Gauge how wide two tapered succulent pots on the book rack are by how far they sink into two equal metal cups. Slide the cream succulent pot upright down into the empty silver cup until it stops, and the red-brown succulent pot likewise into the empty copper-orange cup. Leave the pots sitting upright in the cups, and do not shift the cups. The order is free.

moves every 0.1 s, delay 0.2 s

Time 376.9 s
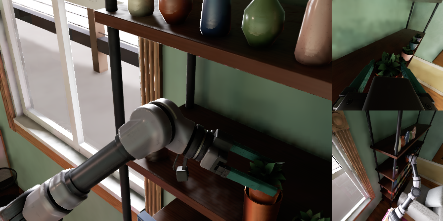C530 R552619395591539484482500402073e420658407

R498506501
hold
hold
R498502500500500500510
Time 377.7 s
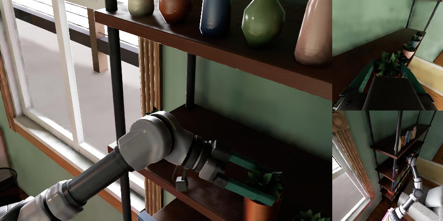C530 R552625395591537484482500402073e417661402

hold
R498497501
R494495501
R488491502
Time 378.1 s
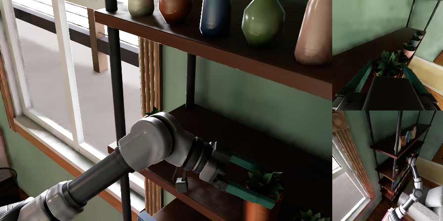C530 R552626395591538484482500402080e417661402

R479485504
R471481506
R461480507
R455483508
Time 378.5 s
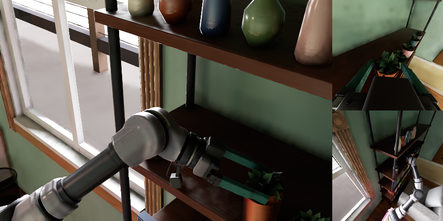C530 R548623396591538484482500402080e414659402

R455486507e467494494
R461488507e472497495
R471492505
R481495504
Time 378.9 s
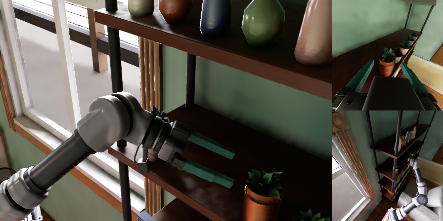C530 R530615399591538483482499402080e399655401

R491497502
hold
hold
R498499500
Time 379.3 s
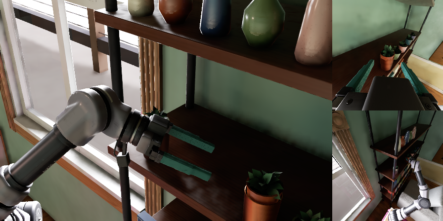C530 R522613401591538484482500402080e392654400

hold
hold
hold
hold
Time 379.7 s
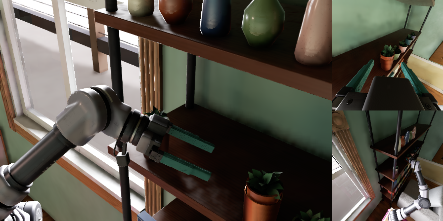C530 R522613400591538484482500402080e392654400

hold
hold
hold
hold
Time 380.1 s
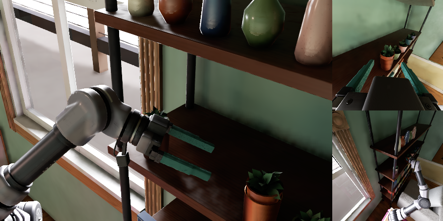C530 R522613400591538484482500402080e392654400

hold
hold
hold
hold
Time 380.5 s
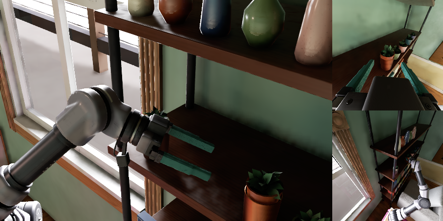C530 R522613400591538484482500402080e392654400

hold
hold
hold
hold
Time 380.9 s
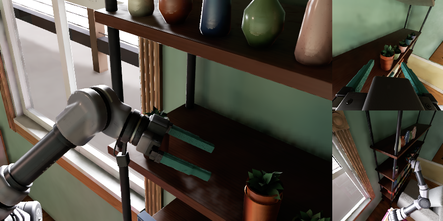C530 R522613400591538484482500402080e392654400

done
